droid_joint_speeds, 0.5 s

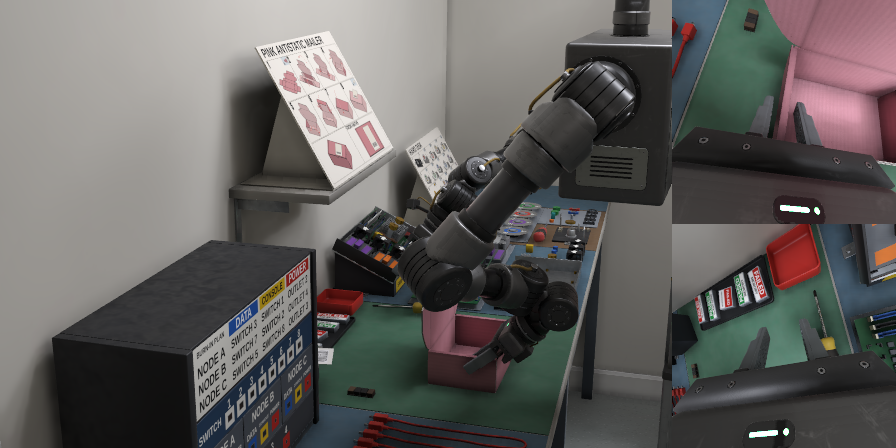R joints 47 41 -80 103 -28 -45 115, 551 -181 119, 56 25 -79, 4 -96 -27, 43. L joints 41 17 -125 114 -42 -112 167, 286 136 56, 75 4 -66, 5 -100 0, 30. Torso joints 927. Base. Camera -169 1807 814, 39 -88 -27, -91 -40 -1

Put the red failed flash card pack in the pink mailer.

[0.20, -0.65, -0.11, -0.75, -0.24, -0.09, -0.07, 0.61, -0.16, 0.40, 0.67, 0.74, 0.59, -0.02, -1.30, 0.73, -0.001, 0.000, 0.000, 0.000]
